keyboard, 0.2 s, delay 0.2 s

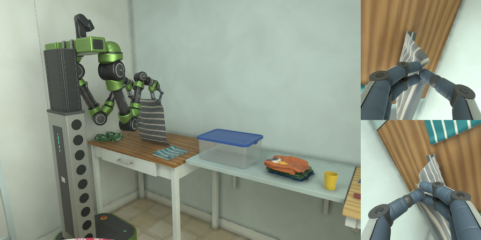R -166 240 1964, 27 91 31, -78 40 -48, 0, tips 0 -5 141, 12 6 144, -12 7 145. L -378 240 2147, 27 91 31, 43 -40 81, 0, tips 0 7 141, 12 -8 145, -12 -7 144. Base. Camera 1400, 0 20 98, 100 2 0

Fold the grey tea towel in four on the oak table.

R> a14 f18 s16 k3 j2 L> a14 f18 s17 k3 j2
